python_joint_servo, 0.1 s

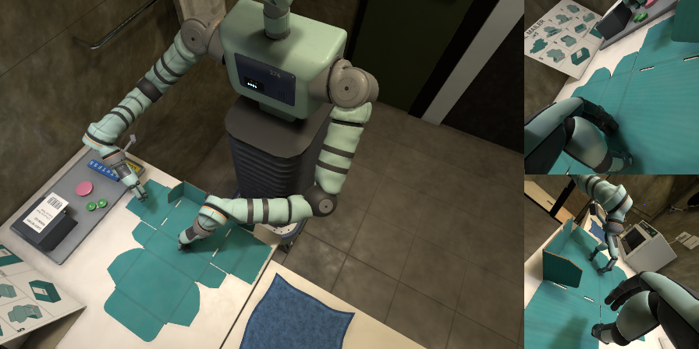R joints 27 42 -8 99 105 -88 -16, 489 -227 907, 8 18 -98, 43 88 20, 30, tips 13 18 105, 17 61 105, 4 61 105. L joints 50 19 -46 84 53 -76 44, 528 -16 835, 0 -1 -100, -81 58 0, 34, tips 13 -15 105, 18 -61 105, 3 -61 105. Torso joints 264. Base. Camera 656 327 1757, -42 -26 -87, -50 87 -2
right.servo_j([0.465, 0.728, -0.133, 1.724, 1.828, -1.537, -0.286])
right.gripper.move(0.030)
right.move_thumb(0.013, 0.018, 0.105)
right.move_index(0.017, 0.061, 0.105)
right.move_middle(0.004, 0.061, 0.105)
left.servo_j([0.870, 0.326, -0.811, 1.473, 0.922, -1.325, 0.768])
left.gripper.move(0.034)
left.move_thumb(0.013, -0.015, 0.105)
left.move_index(0.018, -0.061, 0.105)
left.move_middle(0.003, -0.061, 0.105)
torso.move(0.264)
base.move(0.000, 0.000, 0.000)

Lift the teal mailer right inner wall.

right.servo_j([0.475, 0.728, -0.080, 1.515, 2.035, -1.658, -0.569])
right.move_thumb(0.013, 0.018, 0.104)
right.move_index(0.017, 0.060, 0.105)
left.servo_j([0.859, 0.325, -0.819, 1.457, 0.906, -1.303, 0.756])
left.gripper.move(0.042)
left.move_thumb(0.012, -0.009, 0.106)
left.move_index(0.018, -0.063, 0.106)
left.move_middle(0.003, -0.062, 0.106)
